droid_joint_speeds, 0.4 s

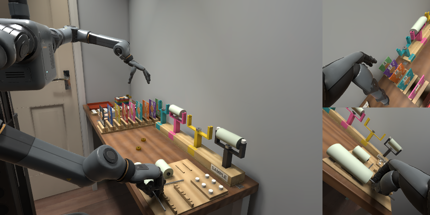R joints -22 69 -22 97 -1 1 57, 465 -441 27, 28 3 -96, 93 24 28, 0, tips 17 39 123, 24 56 124, 6 55 125, -13 42 57. L joints 61 94 -68 106 -99 44 -152, 560 290 253, 0 0 -100, -99 12 0, 96, tips 17 13 122, 29 -106 123, 6 -107 125, -18 -107 121. Torso joints 736. Base. Camera 325 -980 476, 28 92 -29, 96 -28 2

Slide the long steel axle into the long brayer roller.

[0.00, -0.01, 0.00, 0.01, -0.01, -0.02, 0.00, 1.00, -0.003, -0.020, 0.010, 0.003, 0.008, 0.004, 0.000, 0.010, 0.007, 0.000, 0.000, 0.000, 0.00, 0.00, 0.00, 0.00, 0.00, 0.00, 0.00, 0.00, 0.000, 0.000, 0.000, 0.000, 0.000, 0.000, 0.000, 0.000, 0.000, 0.000, 0.000, 0.000, 0.000, 0.000, 0.000, 0.000]
